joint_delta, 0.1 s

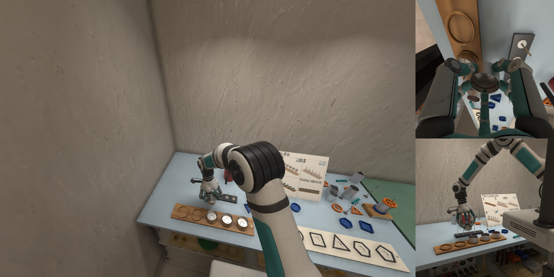R joints -34 38 100 -4 55 93, 474 268 949, -15 -17 -97, 56 -83 6, 53, tips 0 -34 146, 33 -10 146, 20 28 146, -21 29 146, -32 -10 146. Torso joints 748. Base. Camera 28 206 1709, 79 15 -59, 19 -98 0

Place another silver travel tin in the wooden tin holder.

R459506509537487589486t500511496i486504494m490488494r509488495l513504495 B500500500
